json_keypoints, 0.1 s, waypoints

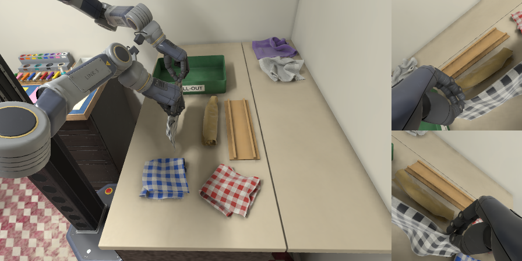R 471 -47 159, -1 10 -99, 100 9 0, 0, tips 13 41 124, 24 50 126, 6 54 125, -10 43 56, -22 42 51. L 472 145 160, -2 -11 -99, -99 11 1, 0, tips 16 -44 122, 23 -56 125, 6 -54 123, -10 -43 56, -22 -42 51. Base. Camera 602 -631 641, -8 71 -70, 100 4 -7
{"right": {"points": [472.1, -59.6, 278.5, 460.9, -47.9, 159.2, 480.8, -46.1, 159.2], "thumb": [13.1, 40.9, 123.9], "index": [24.2, 50.3, 125.5], "middle": [5.8, 53.7, 124.6], "ring": [-9.9, 42.5, 55.7], "little": [-21.9, 41.7, 50.7]}, "left": {"points": [473.9, 157.5, 278.8, 461.9, 145.8, 159.6, 481.7, 143.5, 159.5], "thumb": [16.0, -43.9, 121.9], "index": [23.4, -55.8, 124.9], "middle": [6.2, -54.4, 123.5], "ring": [-10.1, -42.9, 56.0], "little": [-22.0, -42.0, 50.9]}, "base": [0.0, 0.0, 0.000]}

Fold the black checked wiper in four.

{"right": {"points": [484.6, -58.5, 279.4, 475.8, -48.8, 159.7, 495.7, -46.9, 160.1], "thumb": [16.8, 57.3, 117.0], "index": [21.5, 42.3, 122.2], "middle": [5.5, 46.9, 121.2], "ring": [-10.1, 42.1, 56.2], "little": [-21.5, 41.5, 50.8]}, "left": {"points": [484.5, 155.0, 279.3, 477.0, 146.2, 159.5, 496.8, 144.0, 160.0], "thumb": [16.4, -53.7, 117.9], "index": [22.5, -50.0, 122.6], "middle": [6.0, -50.5, 121.6], "ring": [-9.7, -42.1, 55.7], "little": [-21.3, -41.0, 51.6]}, "base": [0.0, 0.3, 0.000]}
